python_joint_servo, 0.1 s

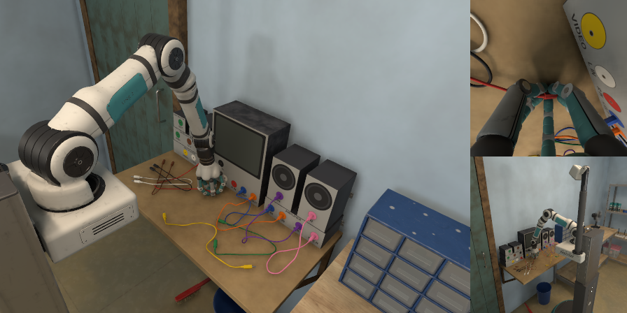R joints -13 61 95 -20 22 118, 598 91 17, 9 -11 -99, 5 -99 12, 21, tips 0 -17 147, 12 -4 148, 14 20 148, -9 12 147, -17 -6 147. Torso joints 894. Base. Camera -96 -623 853, 63 55 -55, 69 -72 7
arm.servo_j([-0.225, 1.058, 1.663, -0.354, 0.377, 2.064])
arm.gripper.move(0.021)
arm.move_thumb(0.000, -0.017, 0.147)
arm.move_index(0.012, -0.004, 0.148)
arm.move_middle(0.014, 0.020, 0.148)
arm.move_ring(-0.009, 0.012, 0.147)
arm.move_little(-0.017, -0.006, 0.147)
torso.move(0.894)
base.move(0.000, 0.000, 0.000)

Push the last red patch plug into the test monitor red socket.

arm.servo_j([-0.225, 1.065, 1.660, -0.358, 0.375, 2.068])
arm.gripper.move(0.004)
arm.move_thumb(0.000, -0.004, 0.140)
arm.move_index(-0.004, 0.001, 0.136)
arm.move_middle(0.002, 0.004, 0.138)
arm.move_ring(0.004, -0.005, 0.136)
arm.move_little(0.000, 0.000, 0.137)
